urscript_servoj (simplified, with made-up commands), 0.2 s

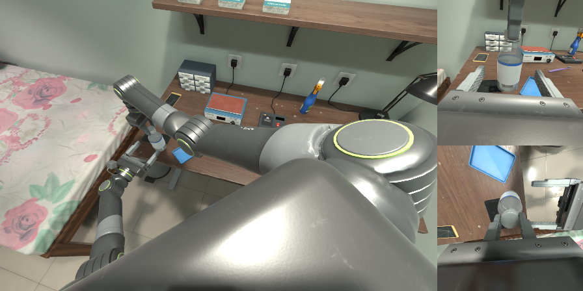R joints 58 -13 41 -1 -96 163, 642 -2 203, 0 0 -100, -63 77 0, 32. L joints 18 1 55 102 -52 70, 605 48 136, 58 -81 -5, -81 -58 0, 95. Torso joints 810. Camera 117 -33 776, 46 -26 -85, -49 -87 0
right: servoj([1.0095, -0.2260, 0.7145, -0.0204, -1.6748, 2.8501])
right: rq_move(180)
left: servoj([0.3151, 0.0124, 0.9678, 1.7758, -0.9056, 1.2254])
left: rq_move(35)
set_torso([0.810])

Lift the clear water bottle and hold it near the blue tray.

right: servoj([1.0078, -0.2254, 0.7185, -0.0192, -1.6772, 2.8497])
right: rq_move(189)
